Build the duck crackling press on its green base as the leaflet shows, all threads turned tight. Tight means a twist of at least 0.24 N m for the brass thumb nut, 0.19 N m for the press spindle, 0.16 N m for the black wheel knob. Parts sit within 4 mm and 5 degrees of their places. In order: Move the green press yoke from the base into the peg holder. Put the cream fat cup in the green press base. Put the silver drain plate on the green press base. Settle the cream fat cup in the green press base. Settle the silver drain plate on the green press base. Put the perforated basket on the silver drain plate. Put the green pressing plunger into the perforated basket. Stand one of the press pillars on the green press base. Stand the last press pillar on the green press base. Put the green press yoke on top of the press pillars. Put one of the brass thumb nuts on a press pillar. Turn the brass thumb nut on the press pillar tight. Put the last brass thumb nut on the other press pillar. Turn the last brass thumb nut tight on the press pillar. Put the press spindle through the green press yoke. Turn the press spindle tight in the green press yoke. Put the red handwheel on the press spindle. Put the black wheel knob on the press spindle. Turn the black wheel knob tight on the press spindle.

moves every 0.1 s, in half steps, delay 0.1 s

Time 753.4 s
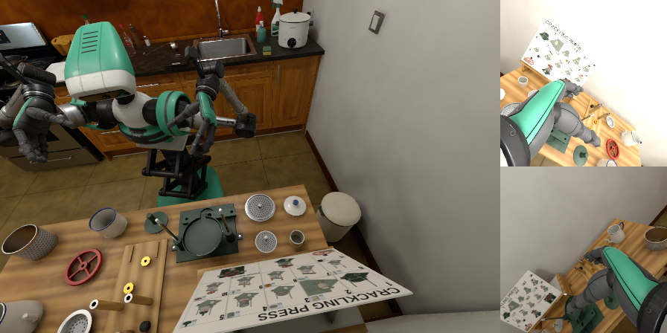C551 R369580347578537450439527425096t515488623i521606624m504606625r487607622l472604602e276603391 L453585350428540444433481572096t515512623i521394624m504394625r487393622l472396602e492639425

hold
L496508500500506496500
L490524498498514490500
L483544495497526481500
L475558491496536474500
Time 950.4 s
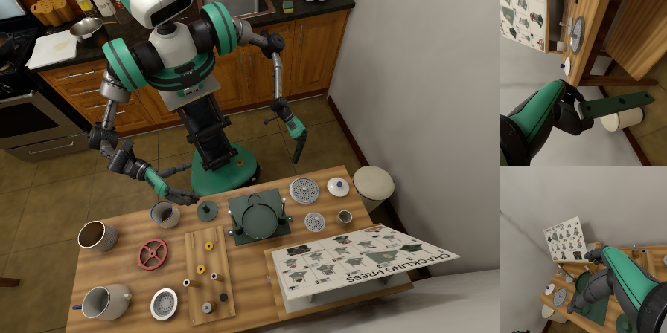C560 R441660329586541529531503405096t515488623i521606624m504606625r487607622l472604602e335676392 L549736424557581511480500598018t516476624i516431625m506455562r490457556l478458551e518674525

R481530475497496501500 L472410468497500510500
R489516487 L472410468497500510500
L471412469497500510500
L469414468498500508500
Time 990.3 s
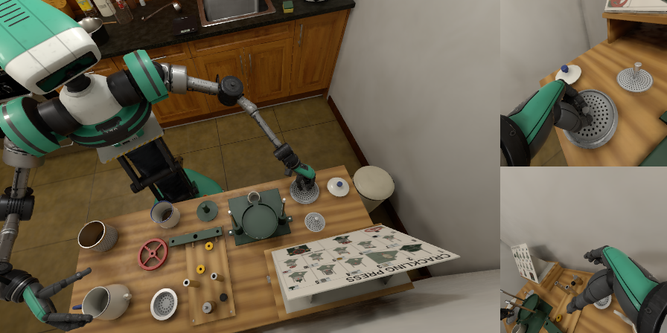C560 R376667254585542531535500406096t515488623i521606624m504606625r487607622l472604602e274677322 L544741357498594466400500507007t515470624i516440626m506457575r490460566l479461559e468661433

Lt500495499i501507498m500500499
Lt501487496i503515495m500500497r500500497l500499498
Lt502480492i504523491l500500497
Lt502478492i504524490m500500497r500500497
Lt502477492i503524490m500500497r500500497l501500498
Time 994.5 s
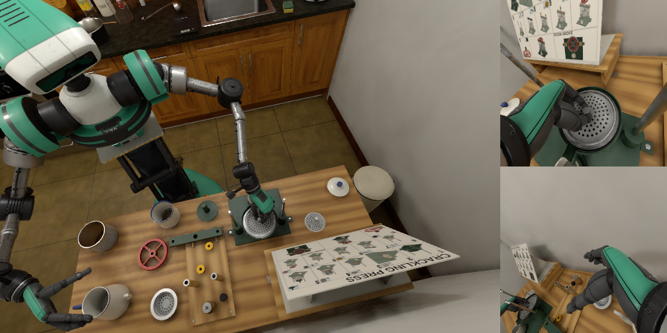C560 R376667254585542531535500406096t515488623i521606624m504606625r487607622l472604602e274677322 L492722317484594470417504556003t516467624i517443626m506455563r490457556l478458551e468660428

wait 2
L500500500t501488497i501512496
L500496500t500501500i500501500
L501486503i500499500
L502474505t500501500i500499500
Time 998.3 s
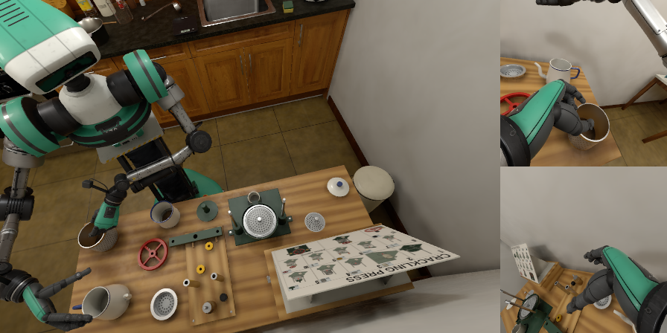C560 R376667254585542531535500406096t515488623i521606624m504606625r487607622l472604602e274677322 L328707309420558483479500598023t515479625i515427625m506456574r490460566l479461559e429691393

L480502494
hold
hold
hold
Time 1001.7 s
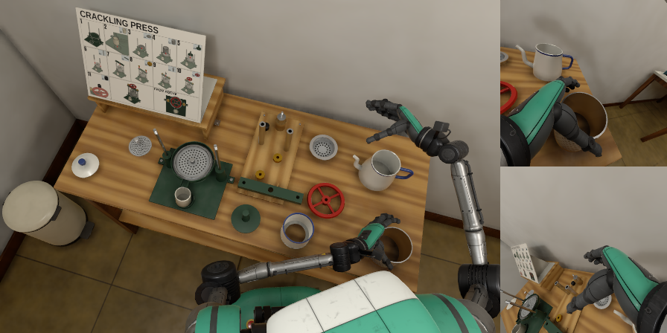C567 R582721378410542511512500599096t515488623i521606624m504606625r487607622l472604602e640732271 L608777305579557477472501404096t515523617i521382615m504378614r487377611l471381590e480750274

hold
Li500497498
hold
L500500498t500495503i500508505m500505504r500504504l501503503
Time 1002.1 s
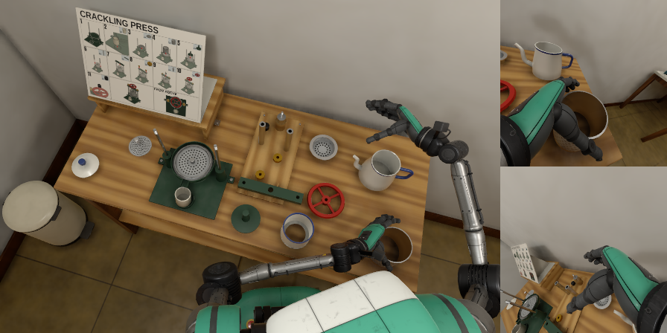C567 R582721378410542511512500599096t515488623i521606624m504606625r487607622l472604602e640731271 L608778305579557478472501404096t515528614i521378614m504378615r487377611l471381590e480750273

Lt500488507i500512508m500511508r500510507l501508507
Li500512508m500512508r500512508l501509508
Li500512506m500513506r500513507l500510508
Lt500501500i500512504m500513503r500511504l500510507
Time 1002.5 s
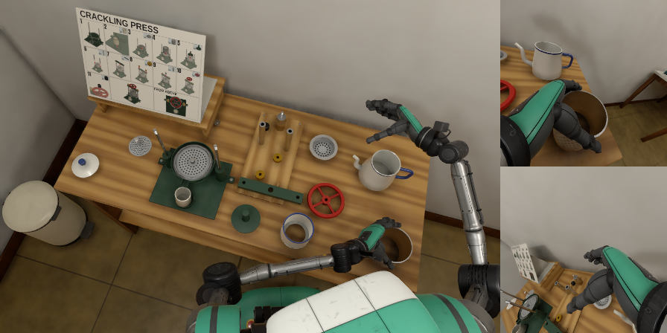C567 R582721378410542511512500599096t515488623i521606624m504606625r487607622l472604602e640732271 L608778305579557478472501404096t515519620i521390622m504389623r487388618l472389597e480750273

Lt500503497i500503501m500501500r500505502l500506504
Lt501500498m500497499
Lt501493502i500506503m500503501r500502500l500502501
Lt500489504i500510503m500507501r500506500l500504502
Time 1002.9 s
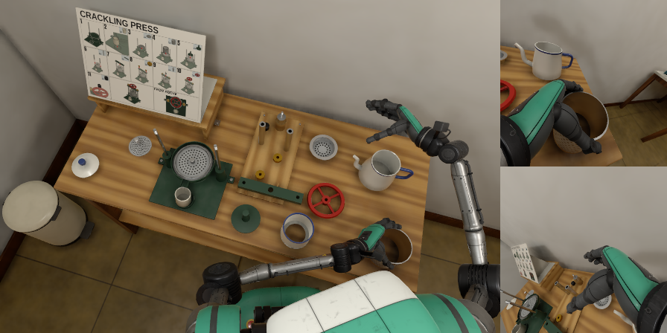C567 R582721379410542511512500599096t515488623i521606624m504606625r487607622l472604602e640732271 L608778305579557478472501404096t515520618i521394624m504392624r487395621l472396603e480750273

Lt500490504m500508502r500508500l500506503
Lt500490503i499510503m500505501r500503501
Lt499496501i500505502m500502501r500501501l500500501
L500500500500500500500t498501499i500501500m500500499r500500501l500497498
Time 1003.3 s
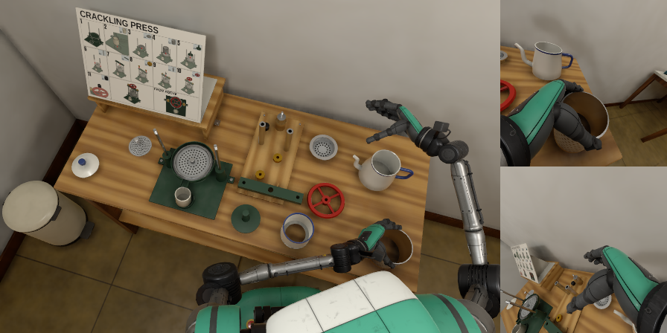C567 R582721378410542511512500599096t515488623i521606624m504606625r487607622l472604602e640732271 L608778305579557478472501404096t517516621i522394624m504396625r487397621l472402605e480750273

Lt498502499i500500499m500499500r500499500l500496497
L502500500t498502499i500497499m500498500r500498500l501498499
Lt499502499i500494497m500497500r500497500
Lt501502498i499496497m500497499r500497500l499493496
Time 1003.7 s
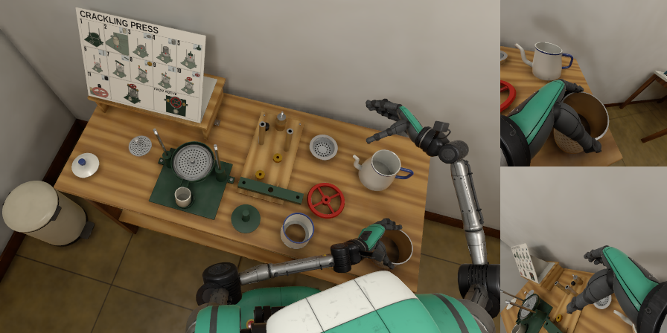C567 R582721379410542511512500599096t515488623i521606624m504606625r487607622l472604602e640732271 L608778305579557478472501404096t514520619i522394624m504394625r487395621l473400605e480750273

Lt504507495i499489493m500488493r500489494l499489493
Lt505508495i499487492m500487492r501488493l500490493
Lt497506497i500486491r501491494l500489492
Lt497502499i501490493r500494496
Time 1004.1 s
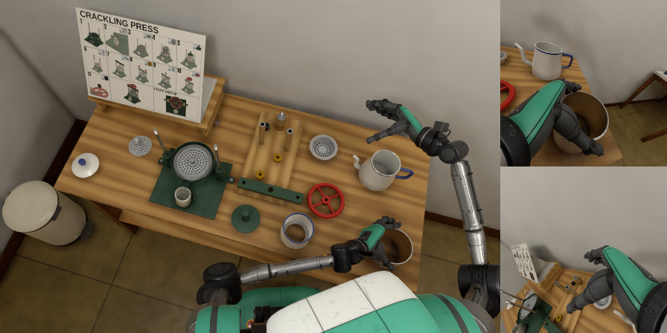C567 R582721378410542511512500599096t515488623i521606624m504606625r487607622l472604602e640732271 L608778305579557478472501404096t519526615i521385620m504382618r487384616l472390599e480750273

Ll499494495
Li500501499l499496497
hold
hold
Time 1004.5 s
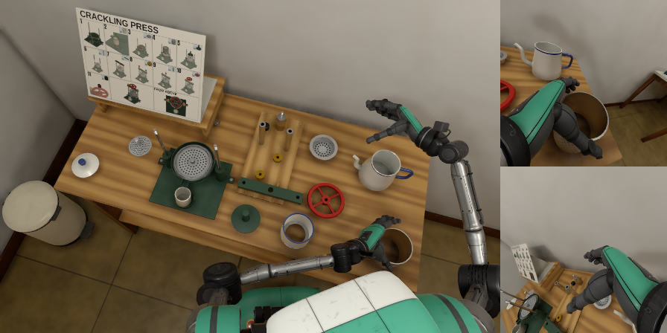C567 R582721378410542511512500599096t515488623i521606624m504606625r487607622l472604602e640732271 L608778305579557478472501404096t515526615i521379615m504380617r487380613l472384593e480750273

hold
L492490502
L482478506
L470464510
L462456510
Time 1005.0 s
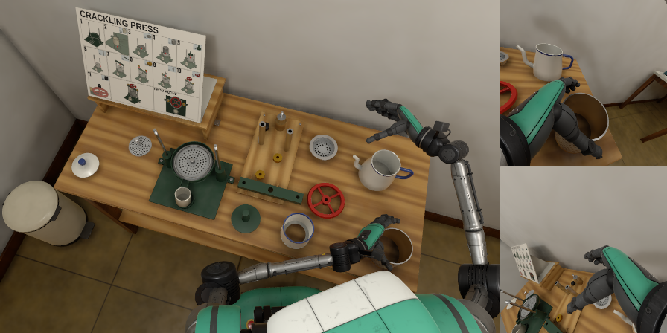C567 R582721378410542511512500599096t515488623i521606624m504606625r487607622l472604602e640732271 L607776305579557478472501404096t515526615i521380615m504380617r487380613l471383592e478750274

L450468512500498500500e452486514
L438484514500494502500e444488504
L414492518498488506500e428490492
L394488520498486506500e414486484
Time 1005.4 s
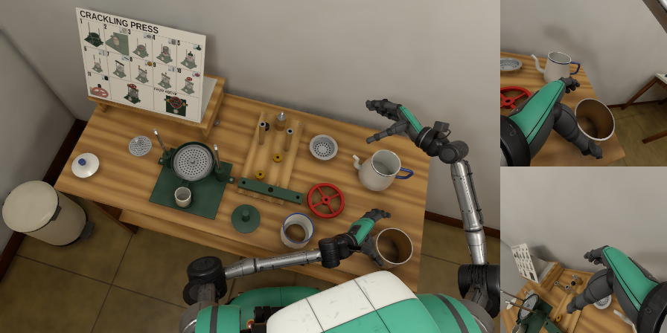C567 R582721379410542511512500599096t515488623i521606624m504606625r487607622l472604602e640732271 L597769308579558480475501403096t515526615i521380615m504379617r487380613l471383592e469747276

L384488520498484508500e408480478
L382488522498482508500e410476472
L382488520496480510500e414470468
L382492520496480510500e416466466
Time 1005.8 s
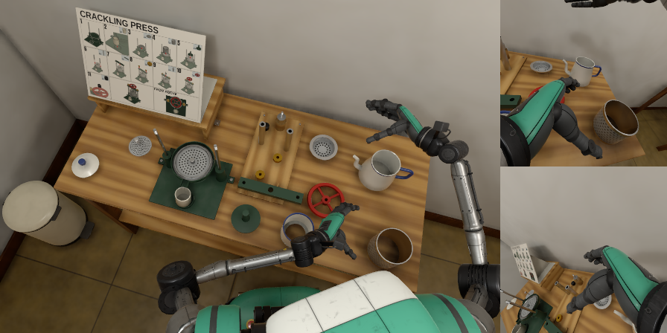C567 R582721379410542511512500599096t515488623i521606624m504606625r487607622l472604602e640731271 L574767313578562489486499401096t515526615i521380615m504379617r487380613l471383592e450744272

L384492522496478510500e420462466
L382494522498478510500e424458462
L382496522498478512500e428452460
L382498522496478512500e432446458
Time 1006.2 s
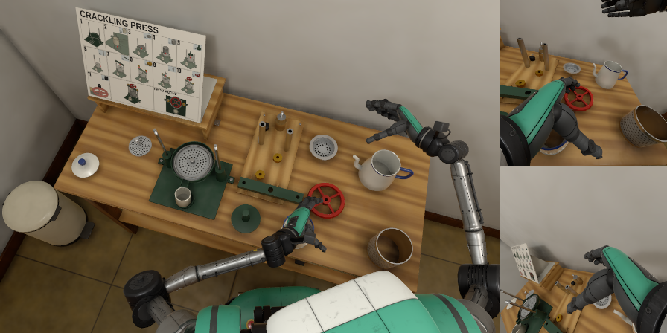C567 R582721378410542511512500599096t515488623i521606624m504606625r487607622l472604602e640732271 L549765318574567499502496400096t515526615i521380615m504379617r487380613l471383592e433736264

L384500522496478510500e438442458
L384500520498478510500
L382500522498478512500
L382502522496478512500
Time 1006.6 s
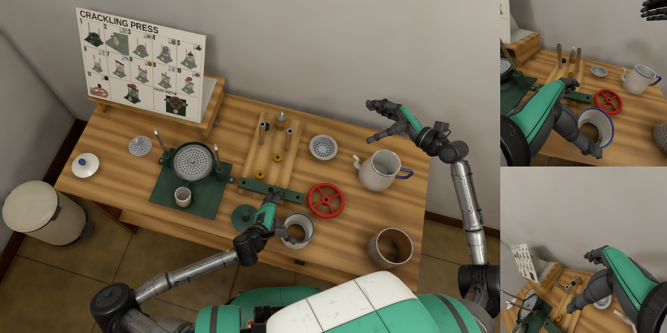C567 R582721378410542511512500599096t515488623i521606624m504606625r487607622l472604602e640731271 L524765323568572510519496402096t515526615i521380615m504379617r487380613l471383592e420724255

L384502522496478510500
L384502520498478510500
L384504520498478510500
L384504520498478510500
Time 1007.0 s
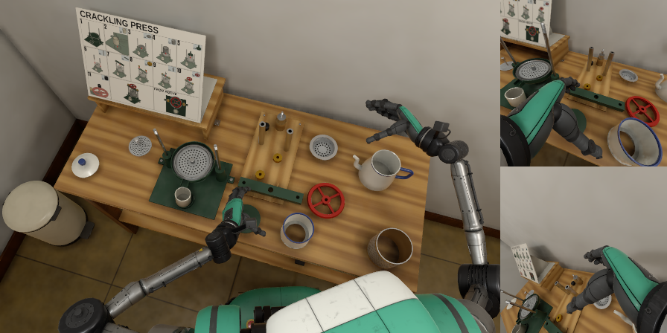C567 R582721378410542511512500599096t515488623i521606624m504606625r487607622l472604602e640732271 L499766329560578519535496406096t515526615i521380615m504379617r487380613l471383592e411711246

L384506522498478512500
L384508522498478512500
L384514524496478510500
L386518526496478510500
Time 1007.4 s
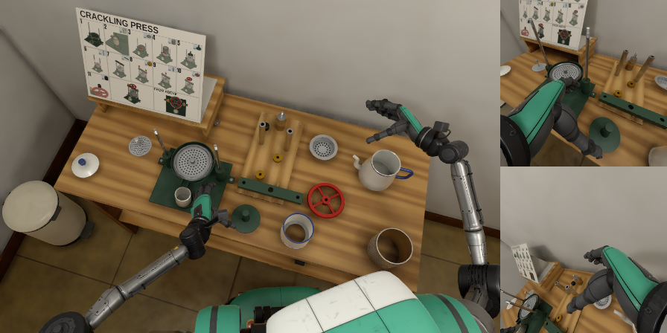C567 R582721378410542511512500599096t515488623i521606624m504606625r487607622l472604602e640732271 L475767334551582526549498413096t515526615i521380615m504379617r487380613l471383592e408700240

L388524528498478512500
L394532530498478512500
L410538530498482510500
L430538528498484508500
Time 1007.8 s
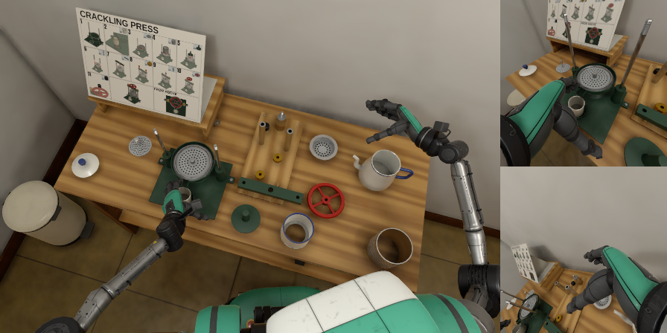C567 R582721378410542511512500599096t515488623i521606624m504606625r487607622l472604602e640731271 L451772340540586532562500422096t515526615i521380615m504379617r487380613l471383592e407697238

L452532522500488506500
L470522516500492504500
L484512508
hold
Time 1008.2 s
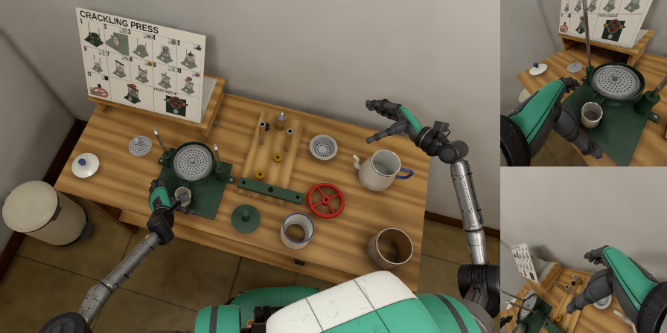C567 R582721379410542511512500599096t515488623i521606624m504606625r487607622l472604602e640731271 L439779345534588534569502427096t515526615i521380615m504379617r487380613l471383592e408701240

hold
hold
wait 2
Lt500499501i500502502m500501500r500501501
Lt502495504i501506505m501504503r500518504l501508506
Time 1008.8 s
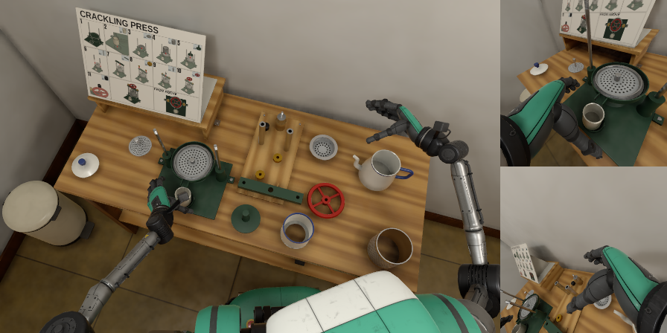C567 R582721378410542511512500599096t515488623i521606624m504606625r487607622l472604602e640731271 L439779346533588534569502428096t515526615i521380615m504380617r487380613l471383592e408702241

Lt501491506i502513508m502509506r501562494l503539514
Lt500488507i502514508m502512508r502575467l506570497
Li502508505m501510506r502555450l507566464
Lr502521461l506537457
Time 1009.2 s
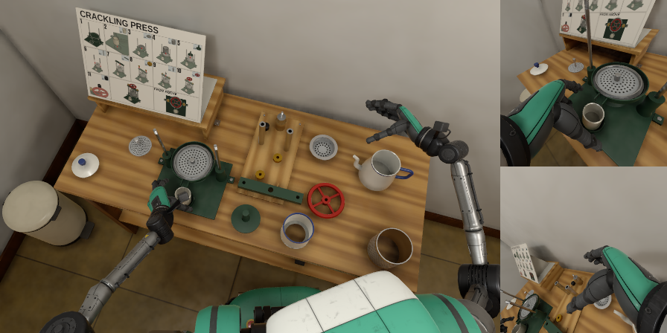C567 R582721378410542511512500599096t515488623i521606624m504606625r487607622l472604602e640731271 L439779346533588534569502428096t516516621i523393624m506390624r489451596l475441601e408702241

Lt500497501
Lr501500495
L500500500t500497501i500503501m500503500l500500495
L504510504t499492501i500508500m500509499
